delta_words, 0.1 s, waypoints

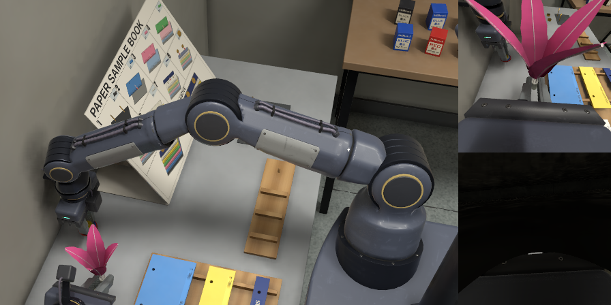R -310 1111 705, 0 100 0, 22 0 98, 22. L -238 1030 526, 22 57 79, 96 0 -27, 12. Base. Camera 1134, 0 78 63, 100 0 0

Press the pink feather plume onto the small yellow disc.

R up 1 tipaway 0 open 9 L right 0 close 12 B501500500
